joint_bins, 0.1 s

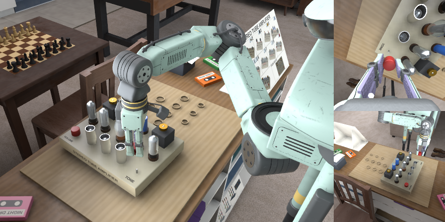R joints 48 110 -68 126 119 -95 56, 547 122 179, 0 -1 -100, 44 -90 1, 28. Torso joints 603. Base. Camera 170 595 785, 40 -67 -62, -84 -54 4

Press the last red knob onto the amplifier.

127 124 121 132 121 132 130 36 128 128 128 128
